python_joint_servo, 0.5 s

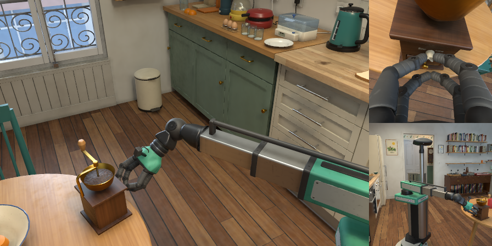R joints -74 113 151 48 -68 -3, 114 851 811, -56 55 -62, 48 83 29, 7, tips 18 -12 145, 18 12 145, -18 5 143, -18 -6 143. Torso joints 634. Camera -544 415 1500, 81 28 -52, 31 -95 -2
arm.servo_j([-1.296, 0.113, 0.151, 0.835, -1.186, -0.052])
arm.gripper.move(0.007)
arm.move_thumb(0.018, -0.012, 0.145)
arm.move_index(0.018, 0.012, 0.145)
arm.move_middle(-0.018, 0.005, 0.143)
arm.move_ring(-0.018, -0.006, 0.143)
torso.move(0.634)

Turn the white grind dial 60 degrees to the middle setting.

arm.servo_j([-1.275, 0.140, 0.178, 0.885, -1.444, 0.205])
arm.gripper.move(0.000)
arm.move_thumb(0.018, 0.000, 0.140)
arm.move_index(0.018, -0.007, 0.137)
arm.move_middle(-0.018, -0.007, 0.137)
arm.move_ring(-0.018, 0.007, 0.137)
